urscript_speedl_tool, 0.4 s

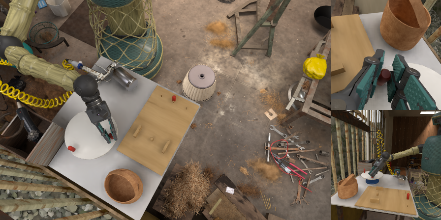R -229 931 235, 31 68 -67, -91 0 -43, 17. Base. Camera 1054, 0 94 35, 100 0 0

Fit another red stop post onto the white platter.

speedl(in_tool([0.000, 0.000, -0.001, 0.00, 0.00, 0.00]), a=5)
rq_move(173)
set_base([0.000, 0.000, 0.000])
